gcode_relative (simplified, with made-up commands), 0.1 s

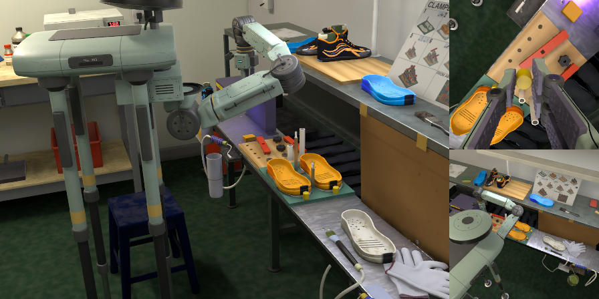R 475 310 273, 2 2 -100, 61 79 3, 19. Base. Camera 209 -1671 859, 8 92 -38, 99 -10 -5

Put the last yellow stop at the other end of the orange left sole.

G91 G1 X15.7 Y-16.7 Z-0.5 A0.0 B-0.3 C-1.1 S13.1
